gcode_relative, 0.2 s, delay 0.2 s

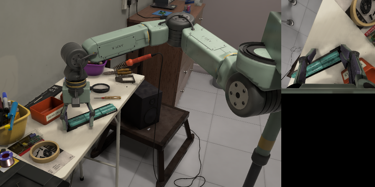R 733 -77 30, 0 1 -100, 93 37 1, 73. Camera 407 605 586, 15 -85 -50, -98 -20 6

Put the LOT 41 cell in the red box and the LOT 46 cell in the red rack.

G91 G1 X1.3 Y-4.2 Z-0.1 A-0.2 B0.0 C12.2 S73.2
